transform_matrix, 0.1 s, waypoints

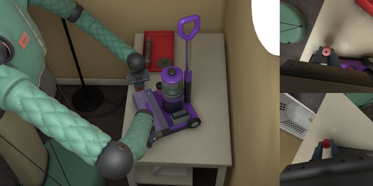R 587 -154 44, 0 0 -100, -67 75 0, 25. L 548 188 40, 0 0 -100, 98 21 0, 25. Base. Camera 692 -1118 1652, -7 62 -78, 100 1 -8
right matrix: -0.746 -0.666 0.002 0.587 -0.666 0.746 0.004 -0.154 -0.005 0.002 -1.000 0.044; gripper: 0.025
left matrix: -0.206 0.979 0.000 0.548 0.979 0.206 -0.004 0.188 -0.004 -0.001 -1.000 0.040; gripper: 0.025
base: 0.000 0.000 0.000

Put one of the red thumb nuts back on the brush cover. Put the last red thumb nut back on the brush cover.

right matrix: -0.748 -0.663 0.002 0.597 -0.663 0.748 0.005 -0.143 -0.005 0.002 -1.000 0.090; gripper: 0.000
left matrix: -0.206 0.979 0.001 0.554 0.979 0.206 -0.003 0.181 -0.003 0.001 -1.000 0.082; gripper: 0.000
